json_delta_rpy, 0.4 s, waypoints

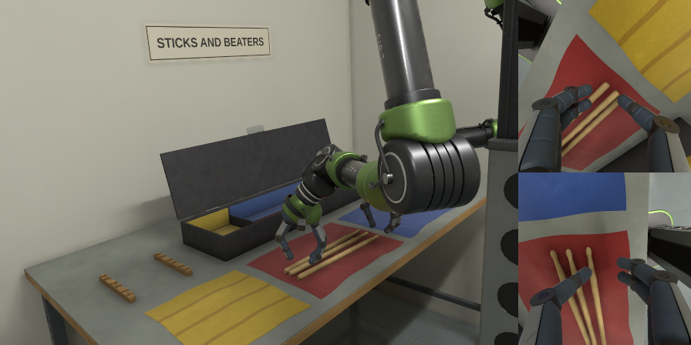R 287 -140 858, 0 0 -100, -100 5 0, 35, tips 0 -27 145, 12 25 146, -12 25 146. L 322 155 868, 10 -2 -99, 82 57 7, 36, tips 0 27 145, 12 -26 147, -12 -26 147. Base. Camera -289 822 1295, 72 -65 -24, -68 -73 -8

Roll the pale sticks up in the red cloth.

{"right": {"position": {"x": -13.7, "y": 17.8, "z": -16.9}, "rotation": {"roll": -0.1, "pitch": 0.0, "yaw": 2.7}, "thumb": {"thumb_x": 0.0, "thumb_y": -0.3, "thumb_z": -0.1}, "index": {"index_x": 0.0, "index_y": 0.4, "index_z": 0.1}, "middle": {"middle_x": 0.0, "middle_y": 0.4, "middle_z": 0.1}}, "left": {"position": {"x": -39.8, "y": -28.9, "z": -26.0}, "rotation": {"roll": 1.0, "pitch": 4.6, "yaw": -29.1}, "thumb": {"thumb_x": 0.0, "thumb_y": -0.1, "thumb_z": 0.0}, "index": {"index_x": 0.0, "index_y": -0.1, "index_z": -0.1}, "middle": {"middle_x": 0.0, "middle_y": 0.6, "middle_z": 0.1}}, "base": {"forward": -0.1, "left": 0.0, "turn_left": 0.0}}
